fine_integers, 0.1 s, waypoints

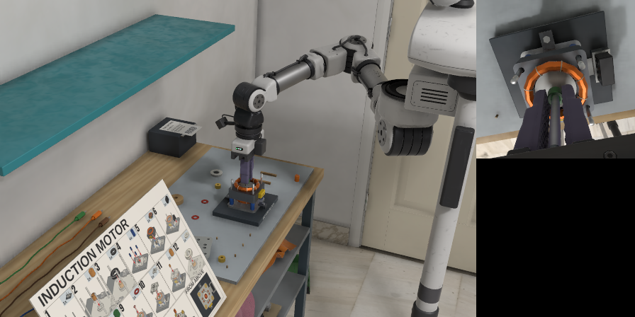R 621 10 926, 0 1 -100, -1 -100 -1, 14. Base. Camera 102 1380 1733, 33 -83 -46, -93 -38 2
62072,968,92579,-31319,144,29,1450,0,0,0

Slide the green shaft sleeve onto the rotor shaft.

62069,968,91679,-31287,150,-16,1079,12,0,3
